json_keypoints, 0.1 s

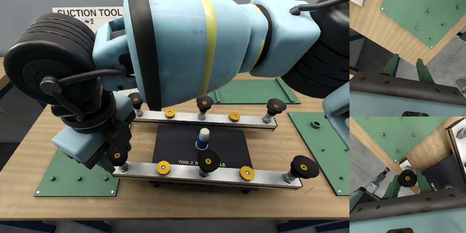R 349 114 985, -1 0 -100, 90 -44 -1, 42. L 418 388 1017, 0 0 -100, -93 -37 0, 46. Base. Head 0 50. Camera 199 0 1283, 65 0 -76, 0 -100 0
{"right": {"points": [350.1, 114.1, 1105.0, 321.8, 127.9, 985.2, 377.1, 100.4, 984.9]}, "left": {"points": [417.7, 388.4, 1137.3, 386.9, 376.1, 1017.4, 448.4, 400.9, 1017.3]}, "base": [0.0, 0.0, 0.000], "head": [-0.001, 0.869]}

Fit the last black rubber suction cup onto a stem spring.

{"right": {"points": [349.9, 114.3, 1105.5, 314.6, 131.4, 985.7, 384.3, 96.9, 985.4]}, "left": {"points": [417.8, 388.6, 1137.0, 386.9, 376.4, 1017.0, 448.5, 401.1, 1017.0]}, "base": [0.0, -0.2, 0.000]}
